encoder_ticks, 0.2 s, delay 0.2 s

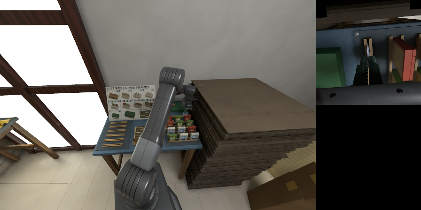R joints 45 60 58 0 63 61, 474 -499 884, 0 0 -100, -96 27 0, 3. Torso joints 478. Base. Camera -88 -32 1530, 73 -26 -63, -34 -94 0
2555,2728,2703,2050,2762,2744,3,478,0,0,2048

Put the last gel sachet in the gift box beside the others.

2554,2705,2698,2050,2789,2744,0,478,0,0,2048
